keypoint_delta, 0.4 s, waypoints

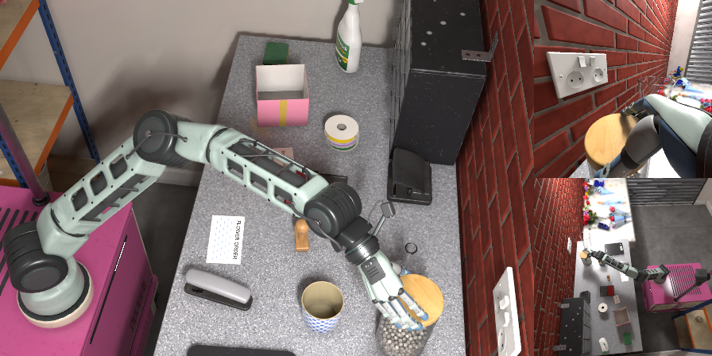R 259 1005 510, 70 71 -9, 6 -19 -98, 81, tips 13 -13 102, 18 81 107, 3 93 105, -11 89 102, -23 83 88. Camera 2094, 0 79 61, 100 1 0

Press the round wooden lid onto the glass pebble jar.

R500515500501499495500501507t498504501i500502499m501491501r501495501l500501500
